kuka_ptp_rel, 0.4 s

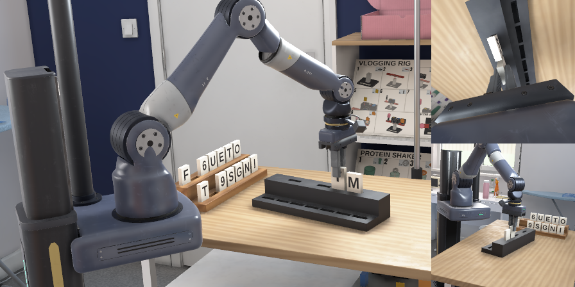R joints -6 53 70 0 58 69, 597 60 913, 0 0 -100, -89 -46 0, 11. Torso joints 544. Base. Camera -296 -1511 1472, 32 91 -25, 93 -35 -7

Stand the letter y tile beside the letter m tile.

PTP_REL {A1 0.05, A2 0.79, A3 0.22, A4 0.00, A5 -1.01, A6 -0.06}
GRIP(0.0)
